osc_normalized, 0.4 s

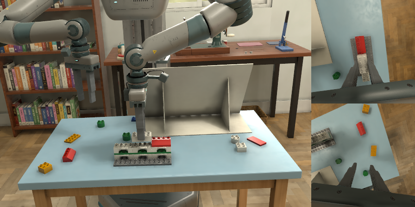R 419 -128 164, 0 0 -100, -34 -94 0, 46. L 564 111 95, 0 0 -100, 99 14 0, 31. Base. Camera 1476 335 557, -92 -17 -36, -17 98 -5

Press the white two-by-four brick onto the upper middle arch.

[0.000, 0.000, 0.000, 0.000, 0.000, 0.000, 0.29, 0.002, 0.008, -0.076, 0.000, 0.000, 0.000, 1.00, 0.000, 0.000, 0.000]
